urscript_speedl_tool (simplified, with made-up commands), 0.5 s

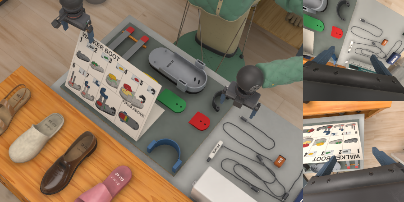R -253 1351 1029, 0 100 0, -86 0 51, 110. L 353 1402 736, 0 100 0, 86 0 -51, 110. Camera 1673, 2 88 48, 100 -2 0

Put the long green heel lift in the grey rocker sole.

right: speedl(in_tool([-0.030, -0.002, -0.014, 0.00, 0.00, 0.00]), a=5)
right: rq_move(101)
left: speedl(in_tool([0.003, -0.032, 0.020, 0.00, 0.00, 0.07]), a=5)
left: rq_move(67)
